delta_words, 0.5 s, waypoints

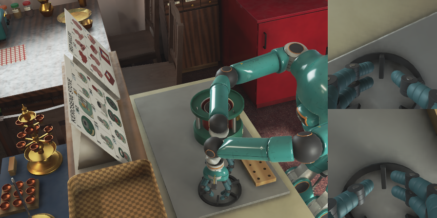R 97 1186 1158, 1 100 0, 98 -1 -22, 23, tips 0 -21 145, 12 19 147, -12 20 146. L 71 1186 1035, 1 100 0, -98 1 22, 23, tips 0 21 145, 12 -19 147, -12 -19 146. Base. Camera 1245, -6 60 80, 99 11 0

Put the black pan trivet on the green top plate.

R down 21 tipnear 1 tipright 4 close 1t500500500i500500499m500500500 L right 3 down 21 near 3 tipnear 1 ccw 1 tipright 4 close 1t500500500i500500500m500500500 B500500500
